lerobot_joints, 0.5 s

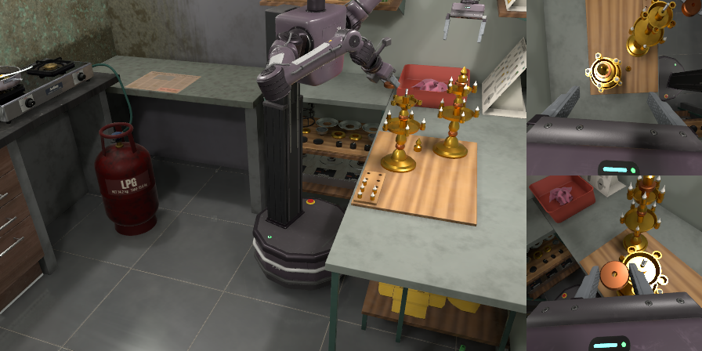R joints 74 66 -54 131 -62 14 -90, 422 -68 1121, 23 71 -67, 95 -31 0, 47. L joints 143 28 -135 71 -73 62 -130, 570 205 1236, 6 -35 -93, -99 -17 0, 110. Torso joints 735. Base. Camera 1108 -1688 1763, -54 67 -51, 79 61 -4
{"right_j1.pos": 74.5, "right_j2.pos": 66.2, "right_j3.pos": -54.3, "right_j4.pos": 131.2, "right_j5.pos": -61.7, "right_j6.pos": 13.8, "right_j7.pos": -90.1, "right_grip.pos": 43, "left_j1.pos": 143.0, "left_j2.pos": 28.0, "left_j3.pos": -135.3, "left_j4.pos": 70.7, "left_j5.pos": -73.0, "left_j6.pos": 62.1, "left_j7.pos": -129.9, "left_grip.pos": 100, "t1.pos": 735.2, "forward.pos": 0.0, "left.pos": 0.0, "turn_left.pos": 0.0}

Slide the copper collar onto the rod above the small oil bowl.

{"right_j1.pos": 73.5, "right_j2.pos": 66.6, "right_j3.pos": -54.8, "right_j4.pos": 131.5, "right_j5.pos": -60.9, "right_j6.pos": 13.1, "right_j7.pos": -90.8, "right_grip.pos": 34, "left_j1.pos": 143.0, "left_j2.pos": 28.0, "left_j3.pos": -135.3, "left_j4.pos": 70.8, "left_j5.pos": -73.0, "left_j6.pos": 62.1, "left_j7.pos": -129.8, "left_grip.pos": 100, "t1.pos": 735.3, "forward.pos": 0.0, "left.pos": 0.0, "turn_left.pos": 0.0}
